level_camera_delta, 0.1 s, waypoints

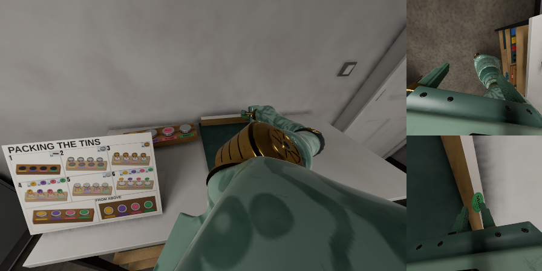R 286 465 764, -12 59 80, -8 -81 58, 27. L -392 207 -272, 0 100 0, 34 0 94, 110. Base. Head -70 39. Camera 536, 0 63 78, 100 0 0

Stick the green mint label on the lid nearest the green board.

R498502513500500500500 L500500499 B500500500 E501500
